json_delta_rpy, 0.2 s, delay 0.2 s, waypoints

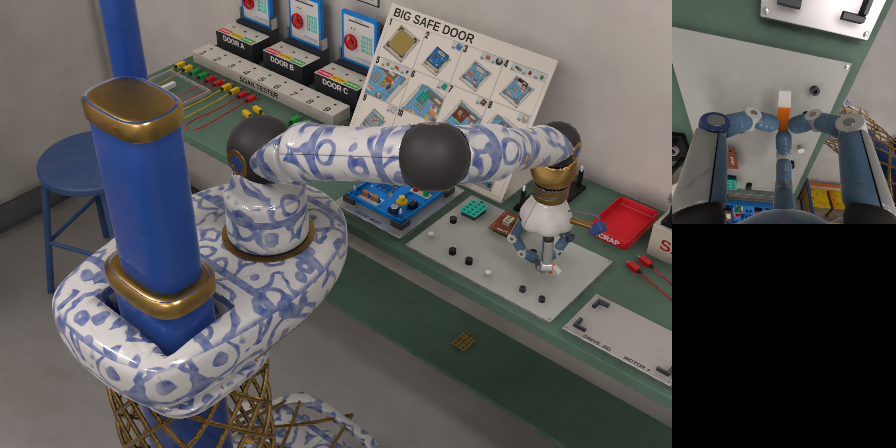R 389 -344 44, 0 -1 -100, -94 34 -1, 10, tips 0 -15 132, 11 8 132, -9 5 131. Base. Camera -719 -900 1061, 57 54 -61, 68 -73 -2

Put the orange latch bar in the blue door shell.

{"arm": {"position": {"x": 12.6, "y": 102.5, "z": 15.4}, "rotation": {"roll": 0.5, "pitch": -0.2, "yaw": 0.6}, "grip": 0.00, "thumb": {"thumb_x": 0.0, "thumb_y": 3.6, "thumb_z": -2.3}, "index": {"index_x": -4.2, "index_y": -5.2, "index_z": -3.9}, "middle": {"middle_x": 1.6, "middle_y": -0.6, "middle_z": -1.0}}, "base": {"forward": 0.4, "left": 0.4, "turn_left": 0.0}}
